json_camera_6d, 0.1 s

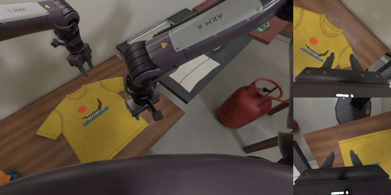R -13 63 529, 0 52 85, -82 49 -30, 50. L -293 -138 661, 0 53 85, 24 -83 51, 50. Base. Camera 632, 0 -52 -85
{"right": {"position": [-0.013, 0.063, 0.529], "rotation": [0.570, 0.699, -0.431, -0.821, 0.486, -0.299], "gripper": 0.050}, "left": {"position": [-0.293, -0.138, 0.661], "rotation": [-0.971, -0.201, 0.126, 0.237, -0.826, 0.511], "gripper": 0.050}, "base": [0.000, 0.000, 0.000]}

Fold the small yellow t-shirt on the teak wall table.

{"right": {"position": [-0.025, 0.078, 0.540], "rotation": [0.606, 0.677, -0.418, -0.796, 0.516, -0.317], "gripper": 0.050}, "left": {"position": [-0.300, -0.133, 0.677], "rotation": [-0.922, -0.331, 0.199, 0.386, -0.782, 0.489], "gripper": 0.050}, "base": [0.000, 0.000, 0.000]}
